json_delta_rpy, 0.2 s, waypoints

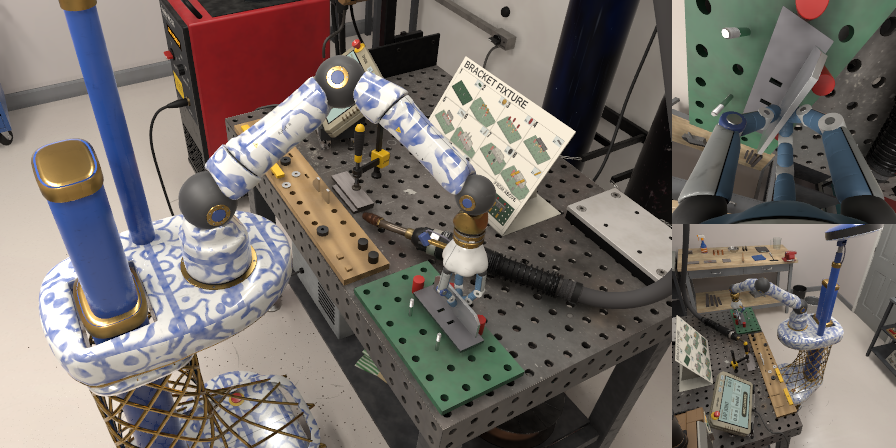R 465 -303 80, -6 -11 -99, 100 -6 -6, 1, tips 0 -12 146, 7 4 144, -3 4 145. Base. Camera -161 -922 1031, 36 66 -66, 88 -47 0

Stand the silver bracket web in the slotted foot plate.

{"arm": {"position": {"x": 0.2, "y": -0.1, "z": 0.7}, "rotation": {"roll": 0.1, "pitch": 0.1, "yaw": 0.0}, "grip": 0.02, "thumb": {"thumb_x": 0.0, "thumb_y": 15.6, "thumb_z": -8.3}, "index": {"index_x": -15.5, "index_y": -9.3, "index_z": -10.8}, "middle": {"middle_x": 16.2, "middle_y": -12.0, "middle_z": -12.8}}}
